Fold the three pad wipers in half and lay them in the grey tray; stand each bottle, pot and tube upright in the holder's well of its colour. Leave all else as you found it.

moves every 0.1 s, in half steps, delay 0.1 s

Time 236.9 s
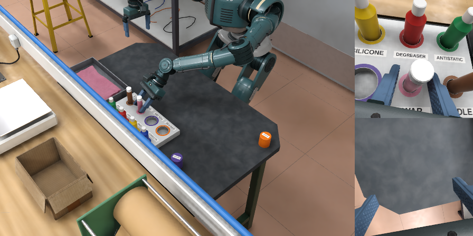C545 R452765658499599487424491436110e450713741 L458790553440571462446500584042e559726561

L530462520
L537458524e530466489
L535464511500496500500
L531478495500494500500
L532490475501490498500
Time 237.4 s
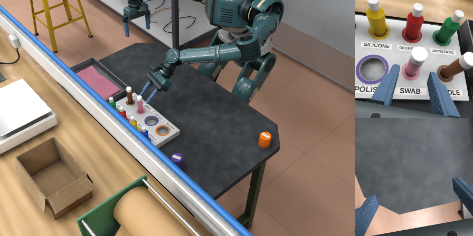C545 R452765658499599487424491436110e450713741 L466780558441570461445500584042e567719558

L539492454501488498522
L551494441500488500500
L561496428500486500500e555496484
L565498424500486500500e563496485
L565498421500486500500e563498488
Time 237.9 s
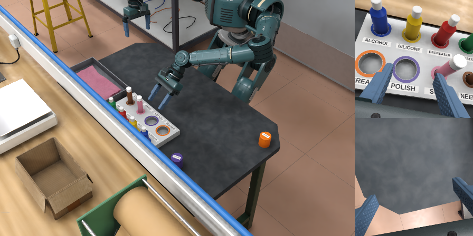C545 R452765658499599487424491436110e450713741 L478779545445571455437500578064e577718555

L562500424500486500500e557500491
L558500429500486500500
L550502432500488500500
L543504431500488500500
L535508428498488499500
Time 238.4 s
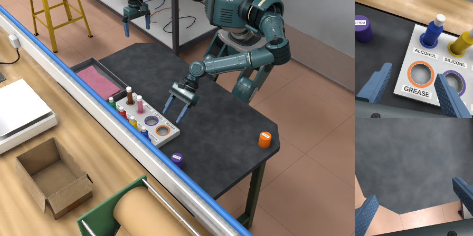C545 R452765658499599487424491436110e450713741 L495779524451571449427500568064e594720552

L529512425498490499500e511504499
L524516423500490500500e503502500
L521516420500488500500
L515516426500490500500
L510514435500492500500
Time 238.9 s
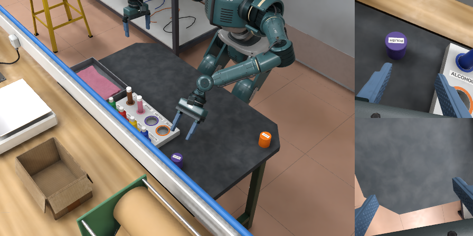C545 R452765658499599487424491436110e450713741 L502783503458571444420500560064e594722552

L506510453500494500500
L504506467499496502500
L504504483
hold
hold
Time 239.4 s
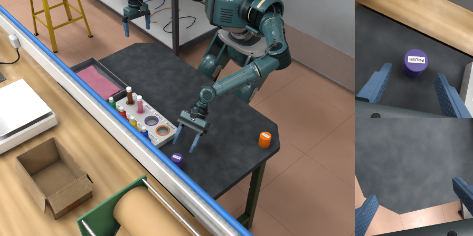C545 R452765658499599487424491436110e450713741 L504785493459571442418500557064e592724552

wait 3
L497500500
hold
L499500502
hold
hold
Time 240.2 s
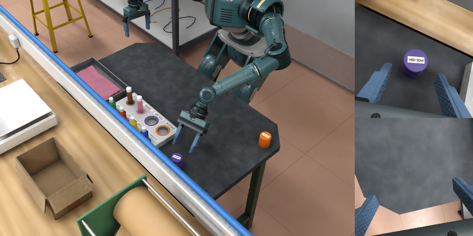C545 R452765658499599487424491436110e450713741 L504785493459571442418500557064e592724552

L497502497
L495506493
L492512491
L492516488500498500500
L488520487
L487522484
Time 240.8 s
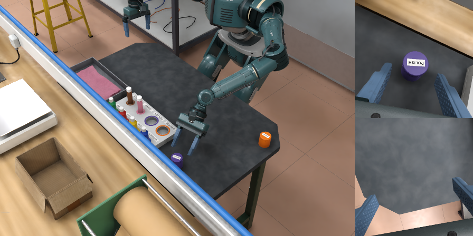C545 R452765658499599487424491436110e450713741 L502788491460571442418500557064e588726552

L486522483
L487522481
L487518484
L490516487
L492512491
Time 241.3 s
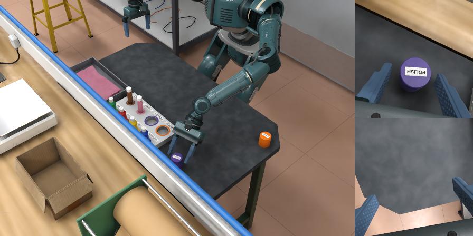C545 R452765658499599487424491436110e450713741 L499793487460571442418500557064e583729553

L495510493
L495504496
hold
hold
hold
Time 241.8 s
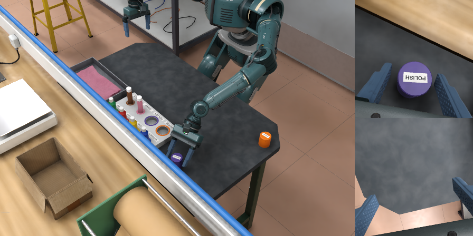C545 R452765658499599487424491436110e450713741 L498795485460571442418500557064e580731553

L501500498498500499497
hold
L500500500500500500497
hold
L500500500500500500497
hold
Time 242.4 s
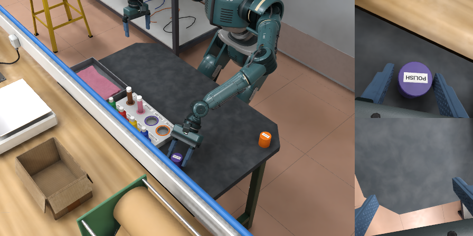C545 R452765658499599487424491436110e450713741 L498795485460570441418500557055e580731553

L500500500500500500497
hold
L500500500500500500497
hold
L500500500500500500497
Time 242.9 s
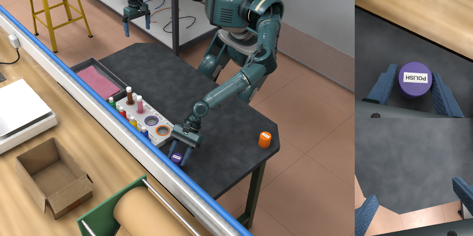C545 R452765658499599487424491436110e450713741 L498795485460570441418500557049e580731553

hold
L500500500500500500497
hold
L502500501500500500497
hold
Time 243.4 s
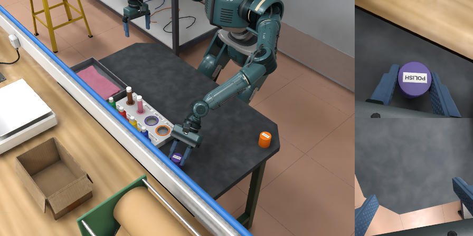C545 R452765658499599487424491436110e450713741 L498795485460570441418500557043e580731553

L500500500
hold
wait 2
L500490500
L499478502
L500466503502500501500e506476500
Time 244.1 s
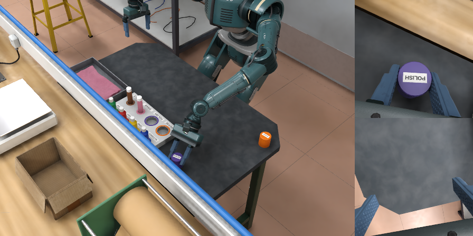C545 R452765658499599487424491436110e450713741 L498794485460571441418500557043e580731553

L498462509503502500500
L496466526500506500500
L497474547500508500500
L495480561500508500500
L491486569500508500500
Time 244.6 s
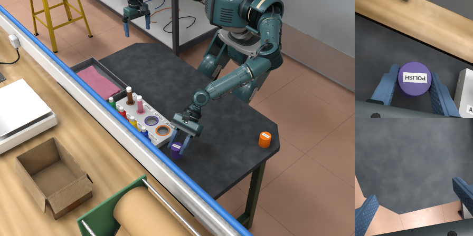C545 R452765658499599487424491436110e450713741 L497785493457571444420500560043e585724553

L487492568500510500500
L482492564500510500500
L479494561501510498500
L477496561501512498500e496490502
L474498562500512500500e490490502
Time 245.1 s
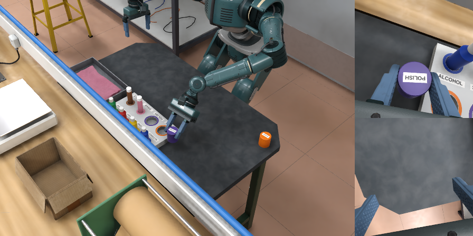C545 R452765658499599487424491436110e450713741 L492783510453571448426500567043e588722552

L471498559500510500500e485494503
L466500555502510501500e479498503
L462500554502512501500e473500504
L457502553500512500500e469500505
L455500556500512500500e462500507
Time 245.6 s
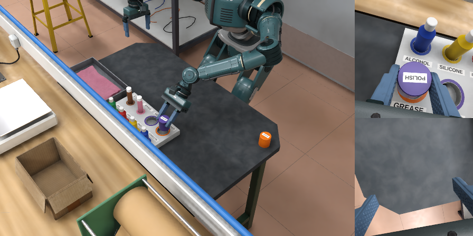C545 R452765658499599487424491436110e450713741 L483783525447571453433500575043e584720553

L456502555500512500500e464498509
L459502549500512500500
L466504540500510500500
L475508529500508500500
L481514516
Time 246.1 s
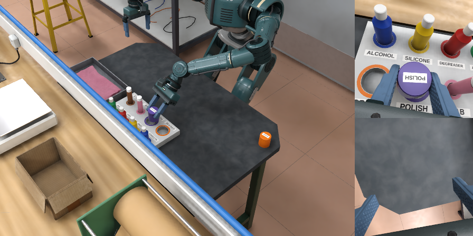C545 R452765658499599487424491436110e450713741 L472784538443571459441500581043e574721555

L486518507
L493512502
hold
hold
L502504501
L503506500
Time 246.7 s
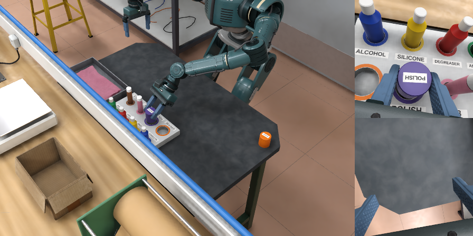C545 R452765658499599487424491436110e450713741 L470786540443571459442500582043e571723556

L501508498
L500510500
L499510502
L500508500
L500504500
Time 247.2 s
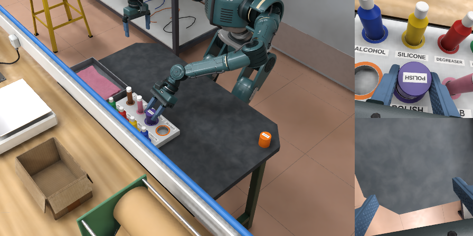C545 R452765658499599487424491436110e450713741 L470789540443571459442500582043e571724556

hold
hold
L500506500
L500514500
L500516500
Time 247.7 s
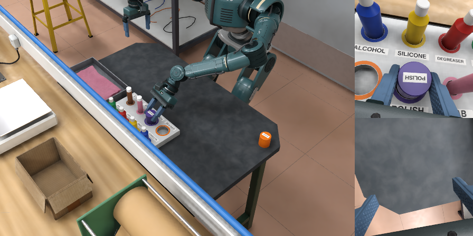C545 R452765658499599487424491436110e450713741 L470790540443571459442500582043e571725556

L500512500
L500508500
L500506500
hold
hold
L501504498500500500515
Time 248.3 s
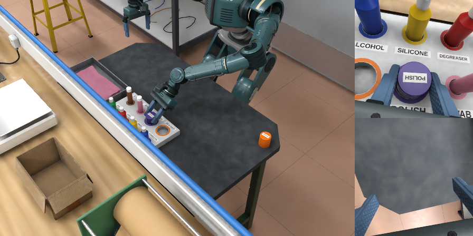C545 R452765658499599487424491436110e450713741 L470793540442571459442500582043e570727556

hold
hold
L500500500
hold
hold
hold
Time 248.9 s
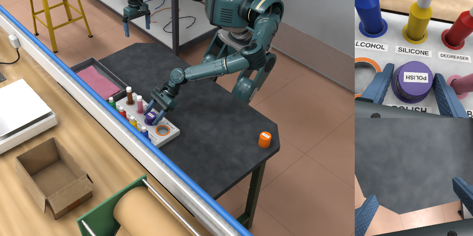C545 R452765658499599487424491436110e450713741 L470793540442571459442500582058e571727556

hold
L506490505e503486500
L514478512
L524462518
L532456522
L540464524500496500500
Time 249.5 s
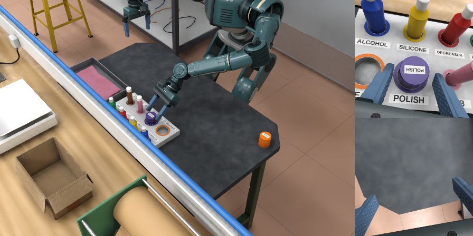C545 R452765658499599487424491436110e450713741 L475786543442571459442500582058e576722555

L547476522501492498500
L558486512501488498500
L565490500500484500506e546492492
L573494491500484500500e556492493
L580496484500484500500e559496495
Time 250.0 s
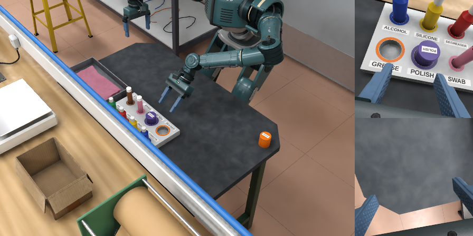C545 R452765658499599487424491436110e450713741 L489782546447571454434500575064e585720553

L583496476500482500500
L587498472500482500500
L590498469501482498500
L588498470501484498500
L586498473498482499500
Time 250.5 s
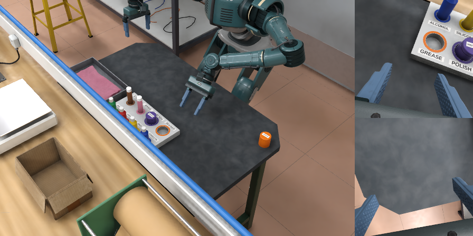C545 R452765658499599487424491436110e450713741 L512781539455571446423499564064e605721552

L583500476498482499500e571508516
L581500479500484500500e570508520
L579500481500486500500
L579500481500484500500
L579504481500484500500
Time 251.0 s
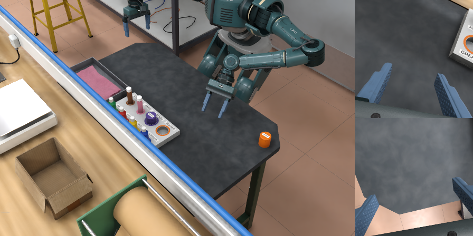C545 R452765658499599487424491436110e450713741 L535781533463571440414500552064e625724557

L577502481500486500500
L579502481501486498500
L578504480498486499500
L577504481498484499500
L578504480500484500500
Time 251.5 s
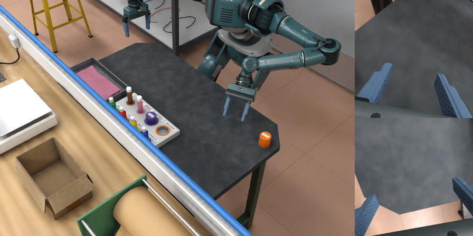C545 R452765658499599487424491436110e450713741 L559782528473571435407500538064e647732570

L578506480500486500500
L579508481500486500500e549528557
L577506481500486500500e546526557
L570506483500486500500e535524551
L561506484500488500500e529512543
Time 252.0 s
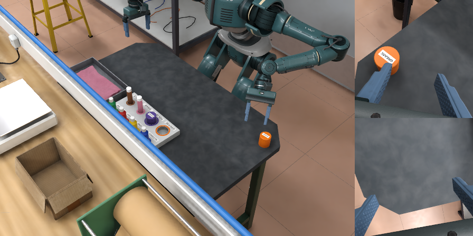C545 R452765658499599487424491436110e450713741 L578784524481571432404500527064e658738583

L546506486500490500500e519506530
L531504492e512506520
L517502496
L506500500500498500500
hold
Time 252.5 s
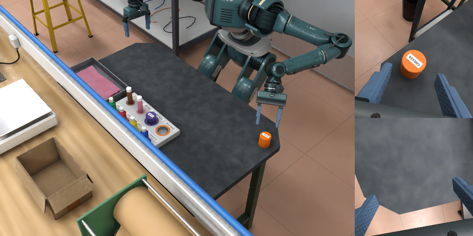C545 R452765658499599487424491436110e450713741 L587785521485571431402499520064e663740590

hold
L498504496
L498508493
L498512487498500499500
L497514485
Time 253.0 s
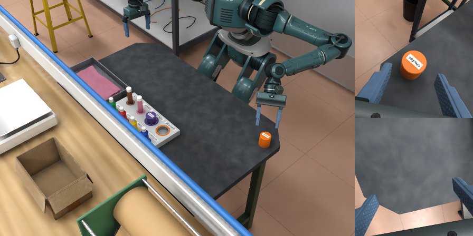C545 R452765658499599487424491436110e450713741 L587786520486571431402500520064e662740590

L496518483
L496520480
L496522480
L496522480
L496520480
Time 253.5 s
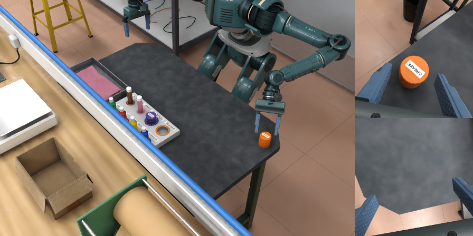C545 R452765658499599487424491436110e450713741 L586791515486571431402500520064e660738585

L497518485
L499512489
L498508493
L498504496
hold
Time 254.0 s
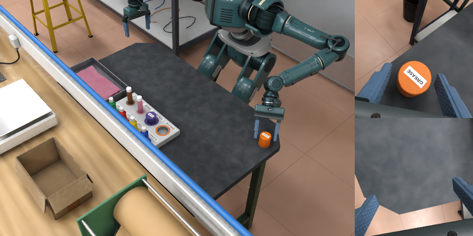C545 R452765658499599487424491436110e450713741 L585795512486571431402500520064e658737582

hold
L500500500498500499497
hold
L500500500500500500497
hold
L500500500500500500497
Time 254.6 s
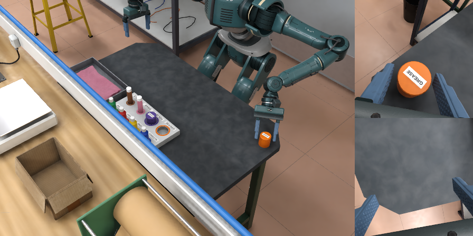C545 R452765658499599487424491436110e450713741 L585795512486570430402501520058e657737582

hold
L500500500500500500497
hold
L500500500500500500497
hold
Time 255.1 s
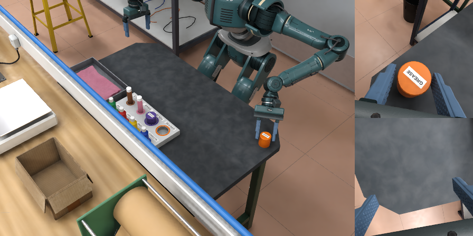C545 R452765658499599487424491436110e450713741 L585795512486570430402501520052e657737582

L500500500500500500497
hold
L500500500500500500497
hold
L500500500500500500497
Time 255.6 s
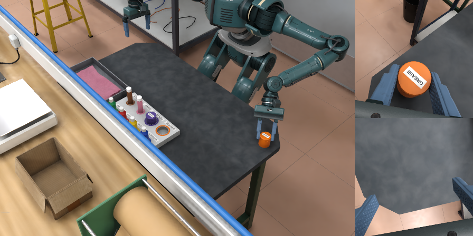C545 R452765658499599487424491436110e450713741 L585795512486570430402501520043e657737582

hold
hold
L500500500500500500497
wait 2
L502488501
L500476503
L497468503502502501500
L493464502
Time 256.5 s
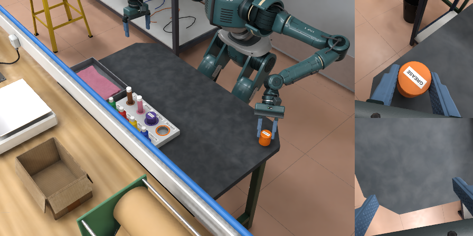C545 R452765658499599487424491436110e450713741 L585792512486571431402501520043e658737583

L480470504500506500500
L461478506500510500500
L442484506500512500500
L428486507500512500500
L421488509500512500500
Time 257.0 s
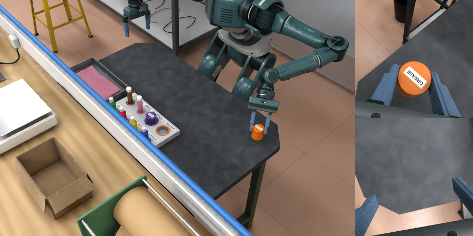C545 R452765658499599487424491436110e450713741 L575785513480571432404500528043e656736579

L418492509500512500500
L423496508500512500500
L428498510500512500500
L431496510499512502500
L434496510499512502500
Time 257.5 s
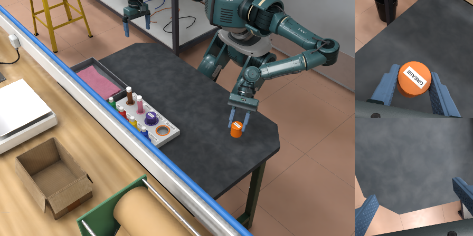C545 R452765658499599487424491436110e450713741 L554783516473571435408500539043e642730566

L434498510500514500500e451478471
L434500510502514501500e448476474
L433498511500514500500
L434498510500514500500
L433498511500514500500
